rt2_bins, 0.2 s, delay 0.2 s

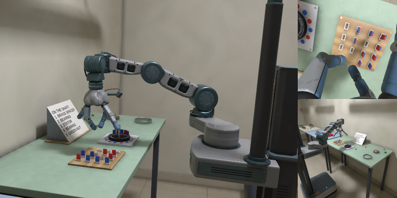R 577 71 135, -3 -6 -100, 45 89 -7, 14, tips 0 -17 158, 124 0 138, 0 16 158, -124 0 138. Base. Camera 106 1176 456, 22 -96 -16, -97 -23 5

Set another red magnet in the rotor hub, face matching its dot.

0 127 141 115 132 127 157 233 128 128 128 128 128 128 128 128 128 128 128 128 128 128 128
